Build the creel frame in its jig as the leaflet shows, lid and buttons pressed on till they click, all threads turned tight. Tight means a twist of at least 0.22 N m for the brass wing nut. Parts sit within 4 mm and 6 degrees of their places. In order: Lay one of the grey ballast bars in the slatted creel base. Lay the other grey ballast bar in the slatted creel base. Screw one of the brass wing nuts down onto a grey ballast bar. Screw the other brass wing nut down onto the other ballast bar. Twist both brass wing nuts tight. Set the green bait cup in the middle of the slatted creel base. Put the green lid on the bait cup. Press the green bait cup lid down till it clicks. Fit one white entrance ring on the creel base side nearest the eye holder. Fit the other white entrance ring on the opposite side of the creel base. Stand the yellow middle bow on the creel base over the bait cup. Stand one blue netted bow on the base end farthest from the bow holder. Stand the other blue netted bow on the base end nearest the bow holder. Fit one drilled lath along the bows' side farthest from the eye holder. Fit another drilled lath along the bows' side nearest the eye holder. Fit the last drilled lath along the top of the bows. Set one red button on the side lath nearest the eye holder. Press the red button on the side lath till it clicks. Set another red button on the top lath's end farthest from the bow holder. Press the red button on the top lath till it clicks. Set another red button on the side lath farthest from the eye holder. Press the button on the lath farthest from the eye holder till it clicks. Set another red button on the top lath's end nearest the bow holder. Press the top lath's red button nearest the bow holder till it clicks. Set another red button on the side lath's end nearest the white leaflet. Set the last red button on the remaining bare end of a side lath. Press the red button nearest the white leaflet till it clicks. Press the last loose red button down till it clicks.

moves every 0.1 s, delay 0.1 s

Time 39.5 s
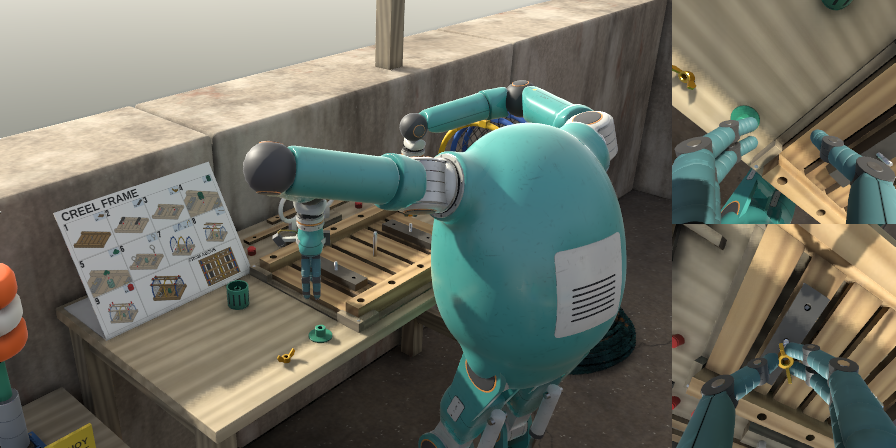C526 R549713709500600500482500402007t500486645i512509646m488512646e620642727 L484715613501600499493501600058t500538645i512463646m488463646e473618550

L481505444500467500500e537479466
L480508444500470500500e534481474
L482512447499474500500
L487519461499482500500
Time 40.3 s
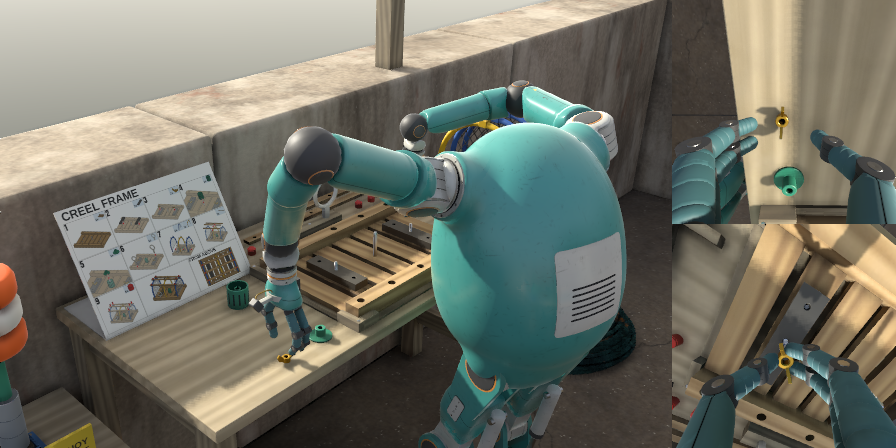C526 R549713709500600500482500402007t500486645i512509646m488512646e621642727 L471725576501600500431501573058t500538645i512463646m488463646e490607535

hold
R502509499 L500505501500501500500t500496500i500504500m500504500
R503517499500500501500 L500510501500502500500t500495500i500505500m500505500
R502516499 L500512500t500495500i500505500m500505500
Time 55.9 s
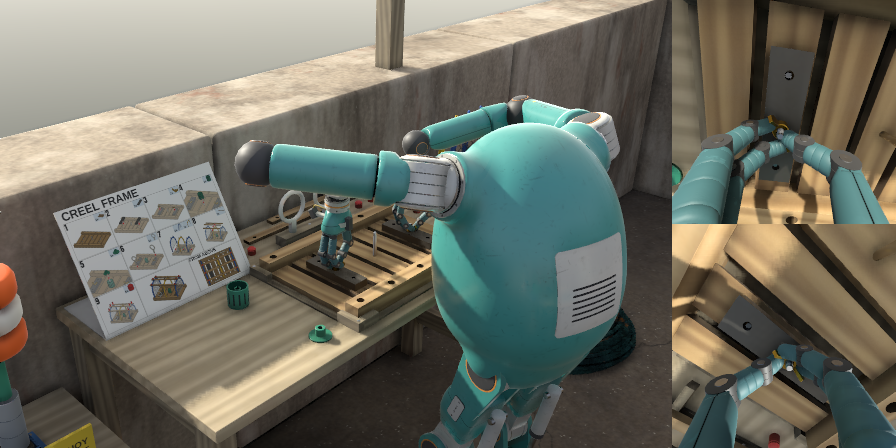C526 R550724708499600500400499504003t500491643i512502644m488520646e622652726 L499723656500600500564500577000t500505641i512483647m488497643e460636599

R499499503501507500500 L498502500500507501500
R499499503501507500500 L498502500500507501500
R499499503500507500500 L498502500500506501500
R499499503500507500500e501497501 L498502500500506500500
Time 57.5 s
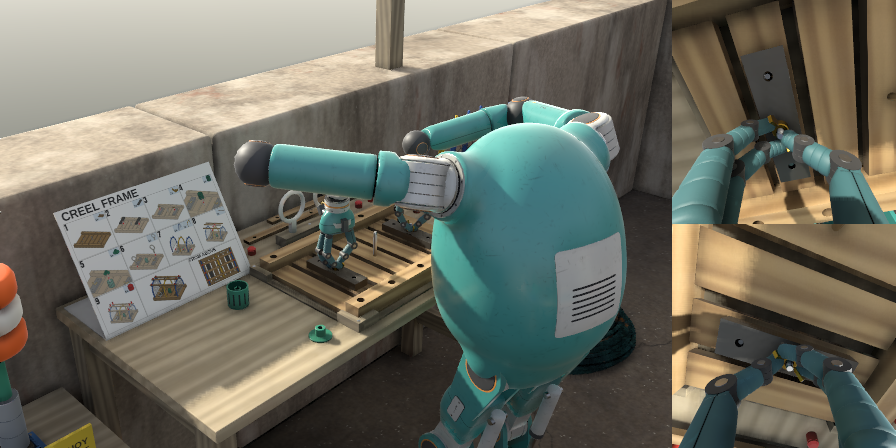C526 R550724707499600500407499537002t500491643i512502644m488520646e622653726 L500723656501600500586499550000t500505641i512483648m488497643e460636599

hold
hold
L500500500500509501500
Rt500528482i500485492m500468484 L500500500500518501500
L500501500500521501500
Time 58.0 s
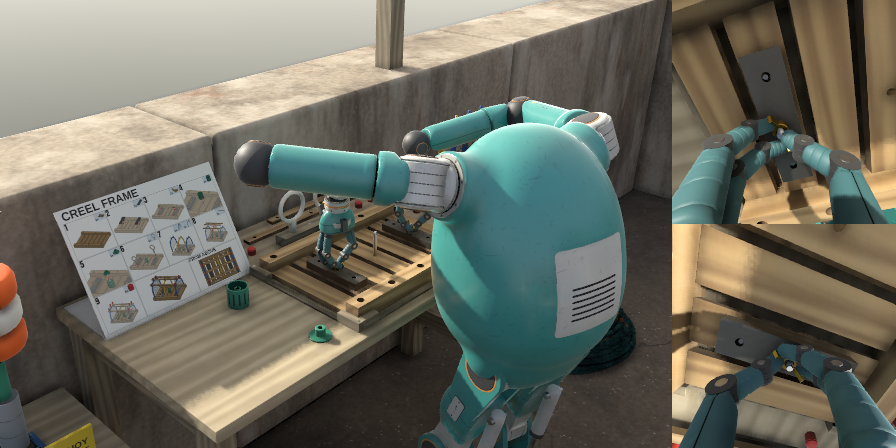C526 R550724707499600500407499537002t500491643i512502644m488520646e622652726 L499723656501600500590499543000t500505641i512483648m488498643e460636599

L500501500500520500500
R500500500500500500500 L500500500500499500500t500476484i500533483m500515491
hold
hold
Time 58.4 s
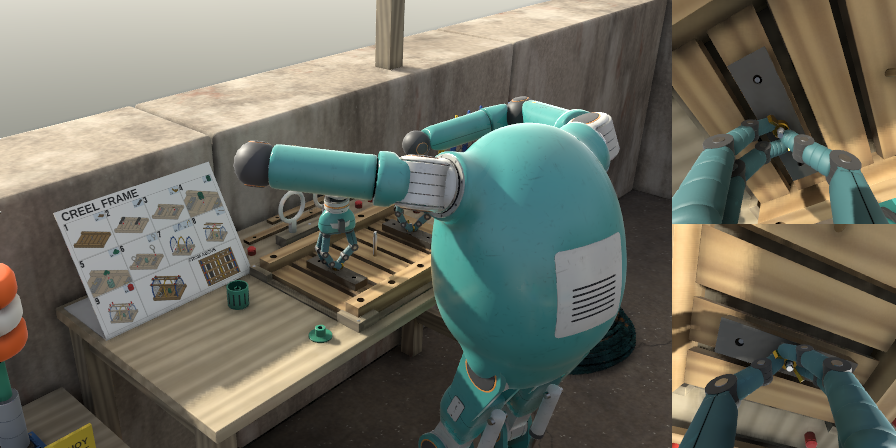C526 R550724707499600500407499536002t500491643i512502644m488520646e622652726 L499723655501600501594499533000t500505642i512483648m488498643e460636598

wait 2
Rt500526484i500486493m500471486 L500501501t500478486i500529486m500514492
R500501500t500512494i500494497m500486495 Lt500489495i500514495m500506497
Rt500499500i500501500m500500501 Lt500501500i500499500m500499500
R500500500t500498500i500502500m500502500 L500500501t500502500i500498500m500498500
R500498500t500498500i500503500m500503500 L500498501t500503500i500497500m500497500
R500494501t500497500i500504500m500503500 L500494501t500505501i500497500m500497500
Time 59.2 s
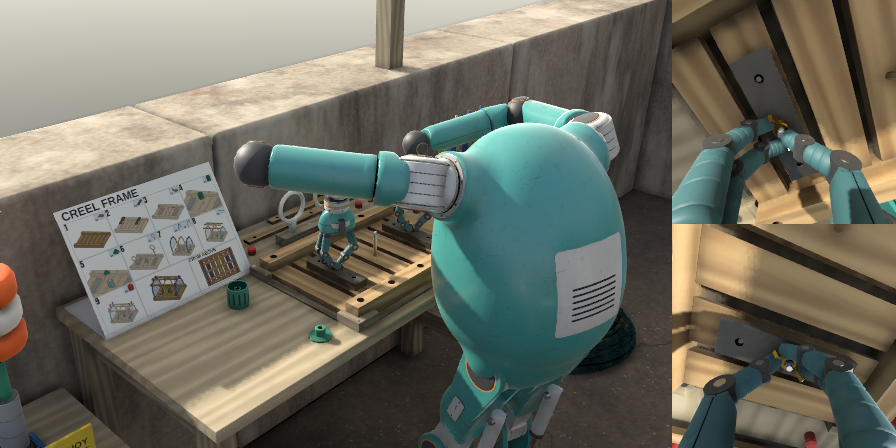C526 R550724707499600500407499536007t500489644i512503644m488522647e622652726 L499723655501600500594499533000t500506641i512481648m488496644e460636598

R500485501t500492501i500514501m500506500 L500486500t500513502i500493498m500485501
R502476502t500491501i500515502 L498479499t500523503i500486498m500475502
R511471513m500502500 L489473494t500528503i500480499m500470503
R522470526m500498500 L478470488t500525502i500481500m500474502
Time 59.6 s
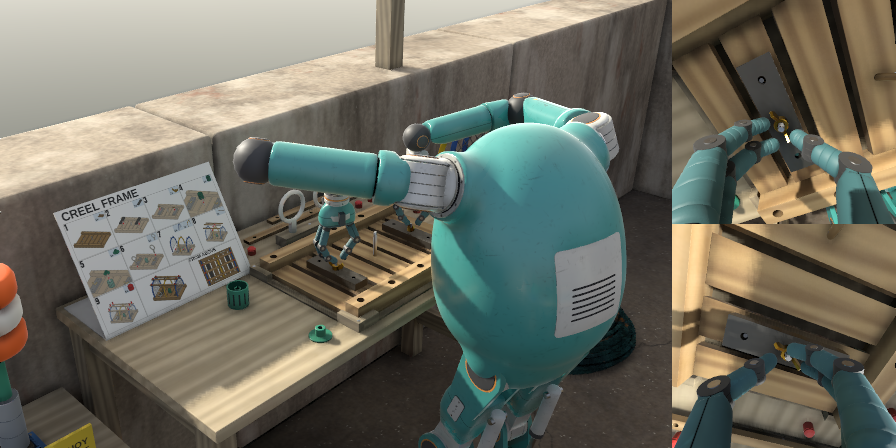C526 R551717708499600500407499537022t500482645i512514645m488527647e623649727 L499717655501600501594499533023t500519644i512474647m488483645e460633597

R532475536m500495500 L465479480i500488500m500483501
R538480543m500494500 L454491474t500508500
R540484545t500499500i500501500 L449498471499500501500
R539487545e539487499 L448498471
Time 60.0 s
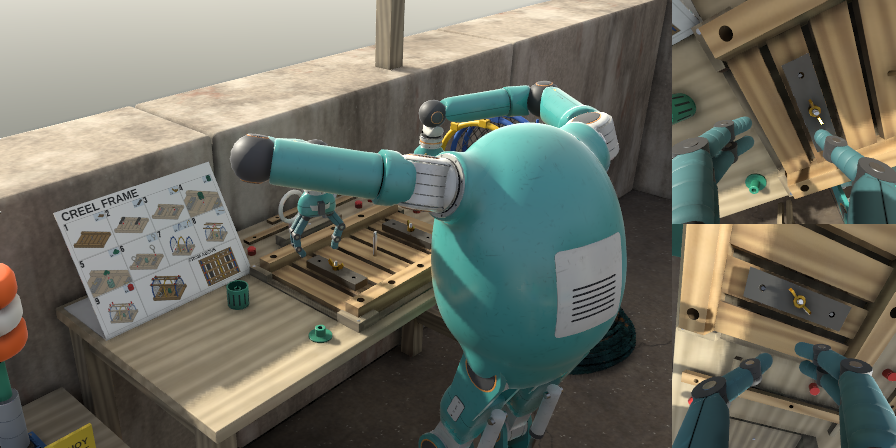C526 R563706723498600500407498537026t500479645i512520646m488524647e638642729 L485708647501600501594499533069t500543646i512457647m488458647e461626580

R531497536500500499500e527492498 L449498471
R521507525 L448498471
R511508512 L448498471
R503503504 L448497471
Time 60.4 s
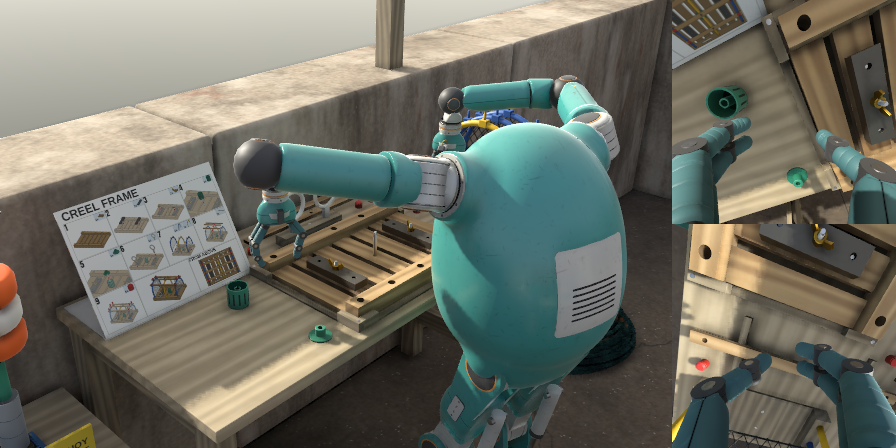C526 R577704738499600500407499537026t500478645i512521646m488521647e651640729 L462707635500600500594499533071t500544646i512456647m488457647e465623565

L449498471499500501500
L449499471
R500500500 L450502472
L452507473
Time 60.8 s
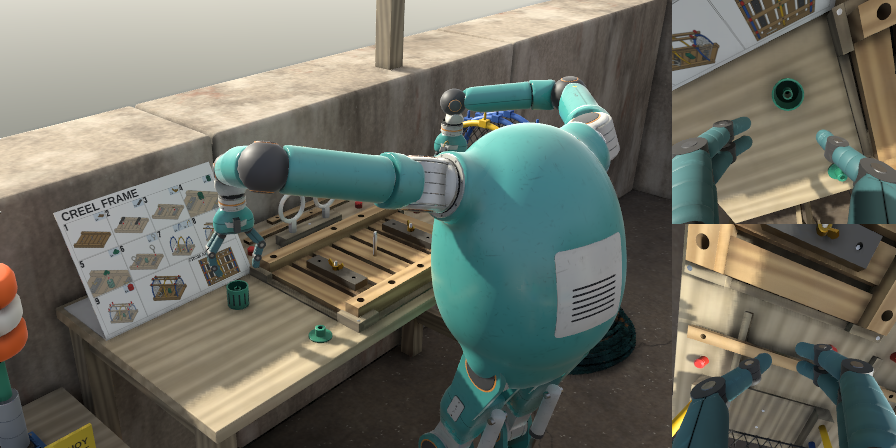C526 R578705739499600500407499537026t500478645i512521646m488521647e652640729 L439706622500600500594500533071t500544646i512456647m488457647e468622558

L465514480500501501500
L479519488
L491513495
L497504499
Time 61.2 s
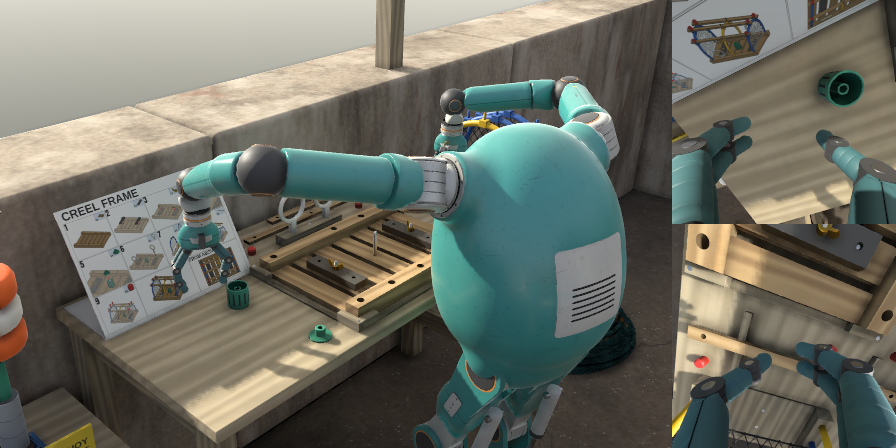C526 R578705739499600500407499537026t500478645i512521646m488521647e652640729 L424712613500600500595500532071t500544646i512456647m488457647e467624559

hold
hold
hold
B501496500
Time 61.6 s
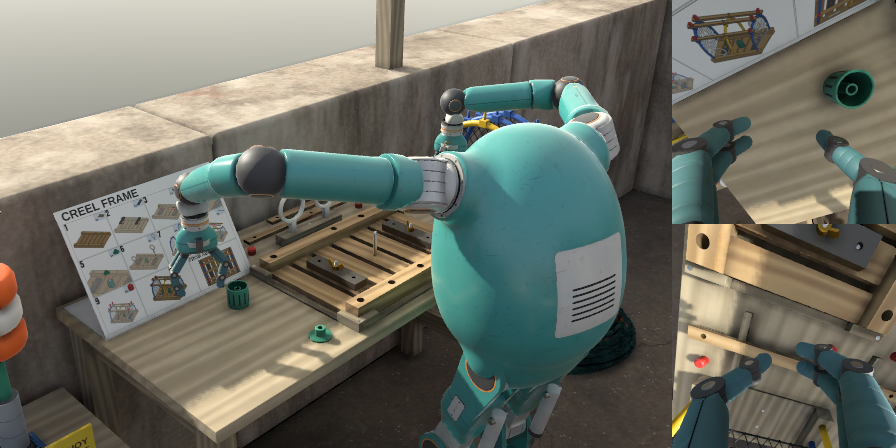C526 R578705739499600500407499537026t500478645i512521646m488521647e652640729 L423713613500600500595500532071t500544646i512456647m488457647e466624560

B504489501
B507481501
L502499502 B509475501
B510471501
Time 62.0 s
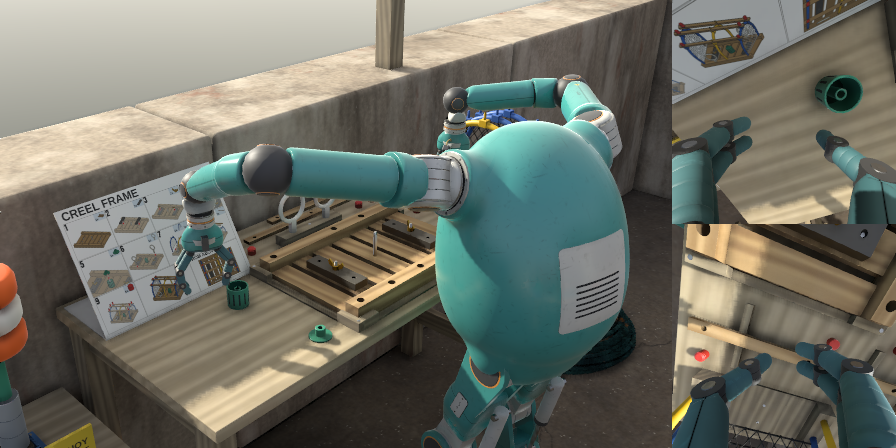C526 R582705744499600501407499536026t500478645i512521646m488521647e655640732 L427713617500600500595500533071t500544646i512456647m488457647e469624563

B510469502
B510469502
B510472502
B508477501
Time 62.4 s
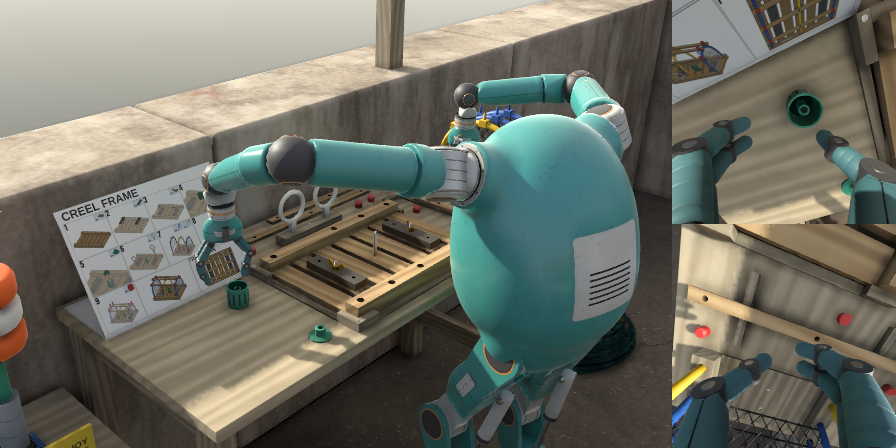C526 R590705755499600500407499536026t500478645i512521646m488521647e663640743 L436713627499600500594500533071t500544646i512456647m488457647e479624573

B506483501
B503491501
hold
hold
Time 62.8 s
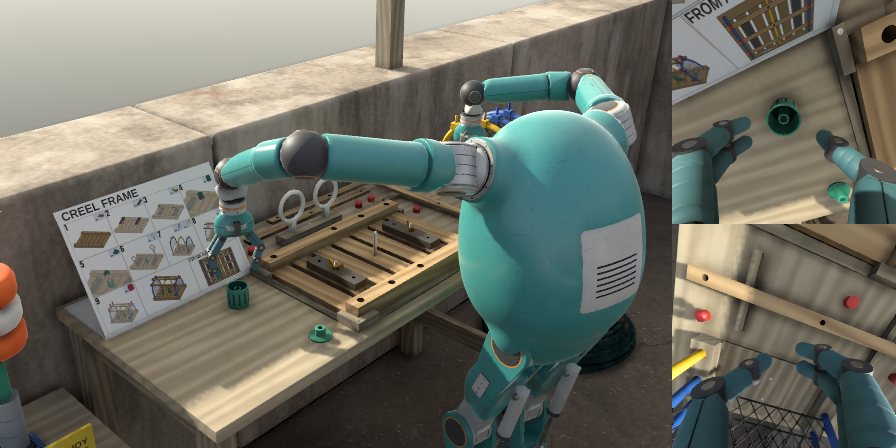C526 R595705760499600500407499536026t500478645i512521646m488521647e668640750 L441713632499600500594501533071t500544646i512456647m488457647e484624579

hold
hold
hold
hold
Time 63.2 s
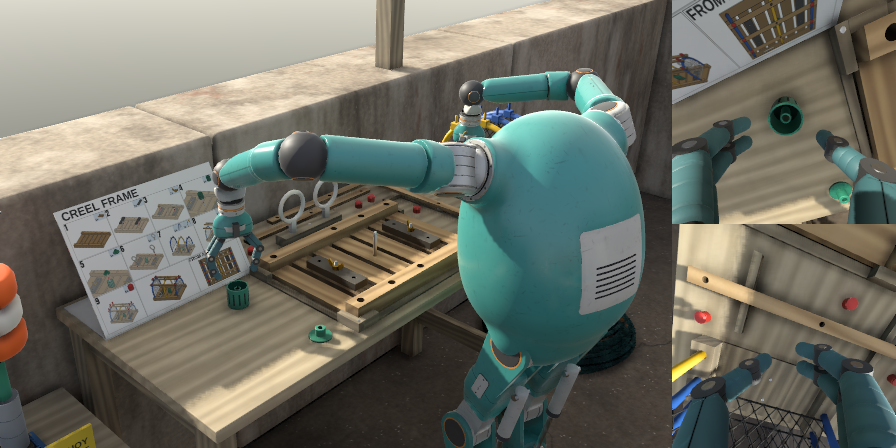C526 R594705759499600500407499536026t500478645i512521646m488521647e668640750 L440713631499600500594500533071t500544646i512456647m488457647e484624579

hold
L501511501500500499500t500497500i500503500m500503500
L501522502t500495500i500504500m500505500
L501527501500500499500i500504500
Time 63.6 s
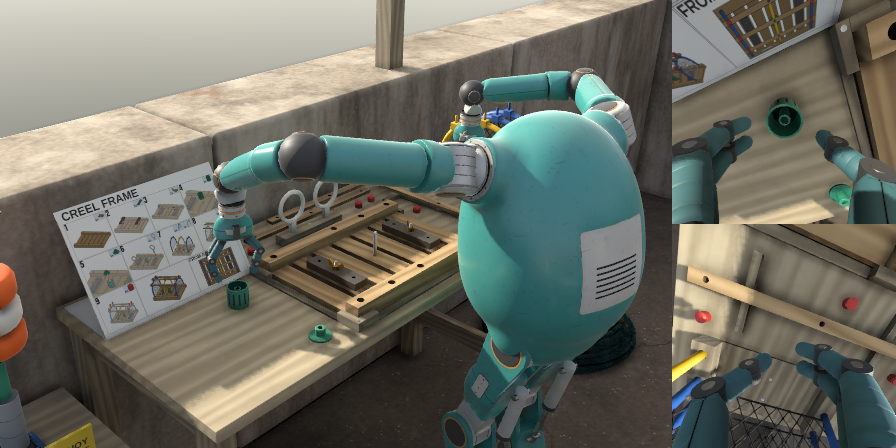C526 R594705759499600500407499536026t500478645i512521646m488521647e668640750 L441716632500600500594500533069t500543646i512457647m488458647e484625579

L500526500t500495500i500505500m500505500
L500521500t500495500i500505500m500505500
L500515499t500495500i500505500m500505500
L500508499t500495500i500505500m500505500
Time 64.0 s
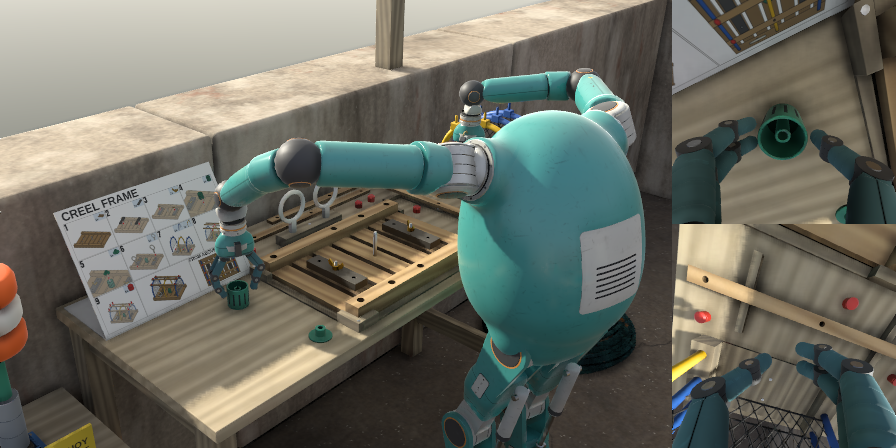C526 R594705759499600500407499536026t500478645i512521646m488521647e668640750 L441726632501600500594499534057t500537646i512463647m488464647e482629583

Lt500495500i500505500m500505500
Lt500495500i500506500m500506500
Lt500494500i500506500m500506500
Lt500499500i500502500m500501500
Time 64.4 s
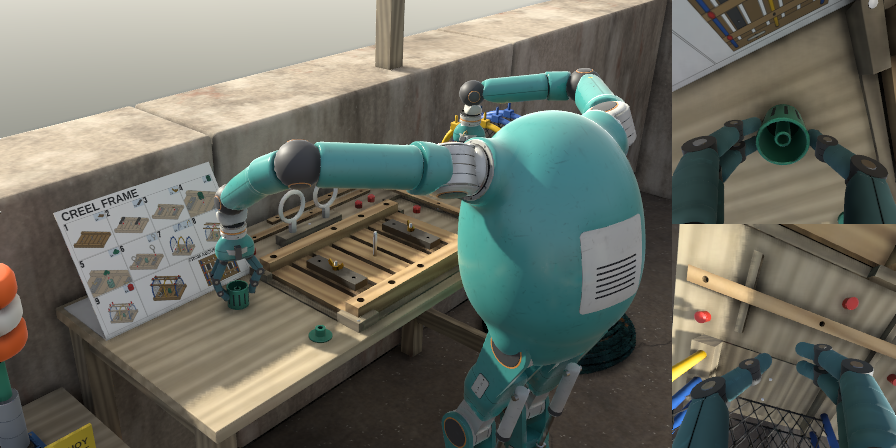C526 R594705759499600500407499536026t500478645i512521646m488521647e668640750 L441728632501600500594499534046t500532646i512468647m488469647e481630583

Lt500493499i500505499m500505499
Lt500487496i500510497m500509497
Lt500482494i500513496m500513496
hold
Lt500483495i500514497m500514497
L501497501
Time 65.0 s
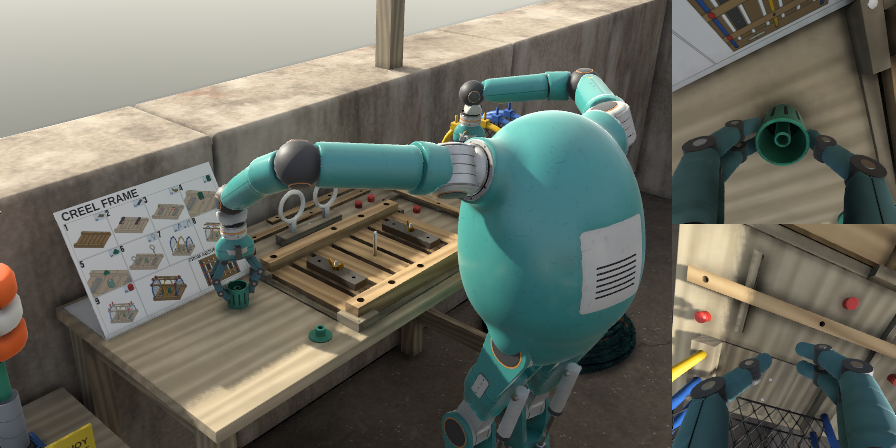C526 R594705759499600500407499536026t500478645i512521646m488521647e668640750 L441728632501600500594499534043t500530645i512469646m488470646e481630583

L503485503
L509473506
L525472515
L541477525
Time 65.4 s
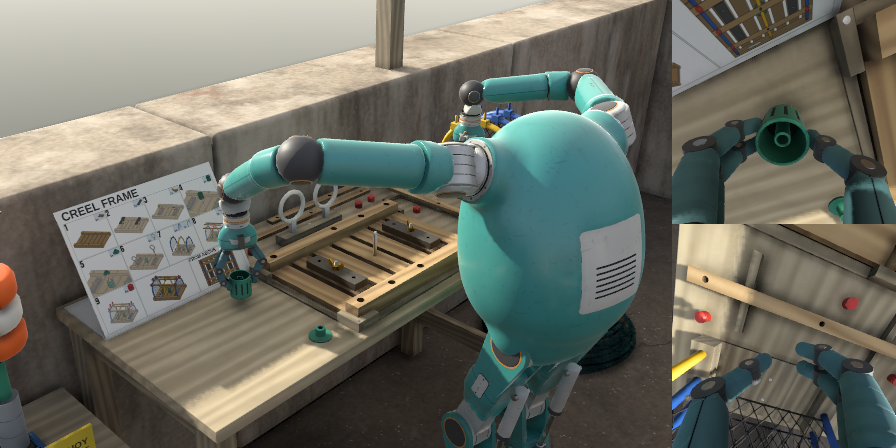C526 R594705759499600500407499536026t500478645i512521646m488521647e668640750 L444720634501600500594499534043t500530645i512469646m488470646e483627581

L549482530
L550484531
L551485531
L550486530501500499500
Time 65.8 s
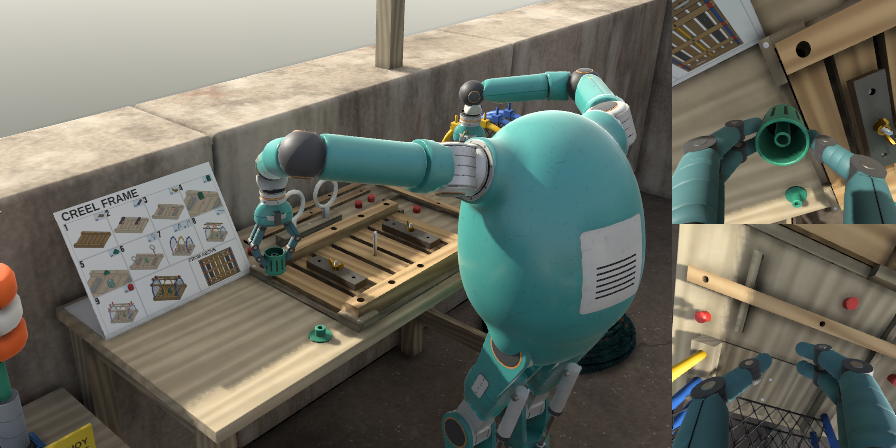C526 R594705760499600500407499536026t500478645i512521646m488521647e668640750 L465712647500600500594500533043t500530645i512469646m488470646e484624580

L551486531e494500516
L551486531e493500524
L551485531
L550486530
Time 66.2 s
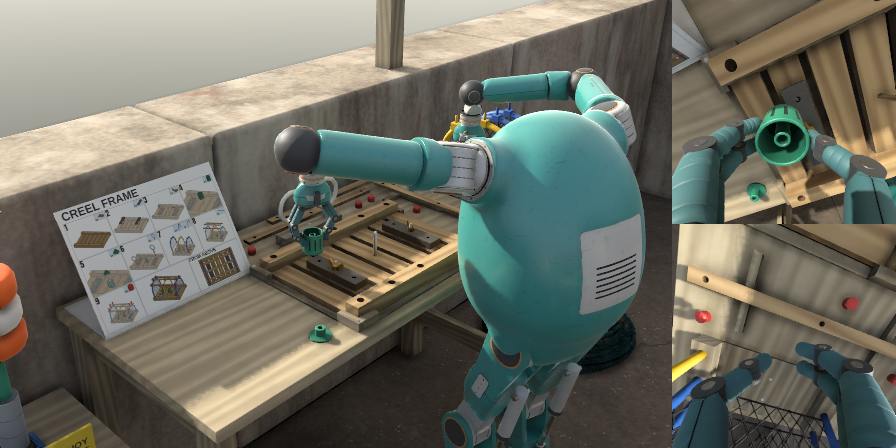C526 R594705759499600500407499536026t500478645i512521646m488521647e668640750 L488706660500600500594499533043t500530645i512469646m488470646e481624587

L550486531
L551486531
L551489531
L549494530e501503552
